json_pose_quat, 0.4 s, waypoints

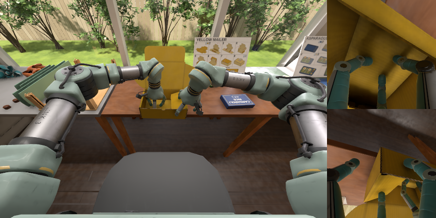R 516 -110 811, 31 10 -95, 17 97 16, 104, tips 0 -59 147, 52 30 146, -52 31 147. L 567 45 761, 2 1 -100, 54 84 1, 48, tips 0 35 146, 25 -15 144, -27 -14 145. Base. Head 0 46. Camera 103 -1 1224, 69 0 -72, 0 -100 0
{"right": {"position": [0.516, -0.110, 0.811], "rotation": [0.150, 0.099, 0.982, 0.067], "gripper": 0.104, "thumb": [0.000, -0.059, 0.147], "index": [0.052, 0.030, 0.146], "middle": [-0.052, 0.031, 0.147]}, "left": {"position": [0.567, 0.045, 0.761], "rotation": [0.007, 0.283, 0.959, 0.006], "gripper": 0.048, "thumb": [0.000, 0.035, 0.146], "index": [0.025, -0.015, 0.144], "middle": [-0.027, -0.014, 0.145]}, "base": [0.000, 0.000, 0.000], "head": [0.001, 0.803]}

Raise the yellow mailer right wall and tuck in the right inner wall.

{"right": {"position": [0.520, -0.113, 0.804], "rotation": [0.124, 0.047, 0.989, 0.064], "gripper": 0.093, "thumb": [0.000, -0.054, 0.147], "index": [0.045, 0.026, 0.147], "middle": [-0.044, 0.026, 0.147]}, "left": {"position": [0.564, 0.045, 0.746], "rotation": [-0.002, 0.286, 0.958, 0.001], "gripper": 0.058, "thumb": [0.000, 0.037, 0.146], "index": [0.032, -0.018, 0.147], "middle": [-0.032, -0.018, 0.147]}}
